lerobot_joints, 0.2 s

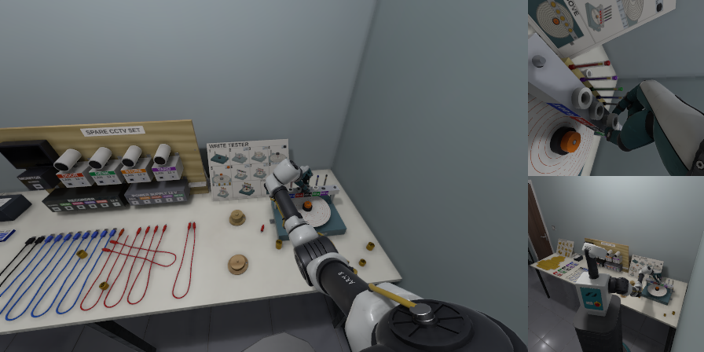R joints 37 15 59 -33 -73 14, 557 -507 166, -30 -53 -79, 86 -50 1, 10, tips 15 30 124, 15 65 125, 6 45 63, -10 42 56, -22 42 51. Torso joints 423. Base. Camera 72 -44 738, 70 -35 -62, -45 -89 0
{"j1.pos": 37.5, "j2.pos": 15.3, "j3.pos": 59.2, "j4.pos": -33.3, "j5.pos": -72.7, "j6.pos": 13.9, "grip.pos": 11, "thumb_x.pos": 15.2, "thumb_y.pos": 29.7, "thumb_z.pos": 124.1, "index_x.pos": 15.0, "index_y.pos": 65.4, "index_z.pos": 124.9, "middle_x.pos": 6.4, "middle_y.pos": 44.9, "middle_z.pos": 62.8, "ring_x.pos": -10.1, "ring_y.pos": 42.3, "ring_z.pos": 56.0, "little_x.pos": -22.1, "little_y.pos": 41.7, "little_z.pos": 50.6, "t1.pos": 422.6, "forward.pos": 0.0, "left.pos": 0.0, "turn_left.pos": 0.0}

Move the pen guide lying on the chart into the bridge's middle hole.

{"j1.pos": 37.2, "j2.pos": 15.3, "j3.pos": 58.3, "j4.pos": -33.6, "j5.pos": -71.7, "j6.pos": 14.7, "grip.pos": 0, "thumb_x.pos": 16.2, "thumb_y.pos": 39.9, "thumb_z.pos": 121.5, "index_x.pos": 16.9, "index_y.pos": 55.4, "index_z.pos": 122.3, "middle_x.pos": 6.4, "middle_y.pos": 45.0, "middle_z.pos": 62.7, "ring_x.pos": -10.2, "ring_y.pos": 42.9, "ring_z.pos": 55.9, "little_x.pos": -21.7, "little_y.pos": 41.8, "little_z.pos": 50.5, "t1.pos": 422.6, "forward.pos": -0.1, "left.pos": 0.1, "turn_left.pos": 0.0}
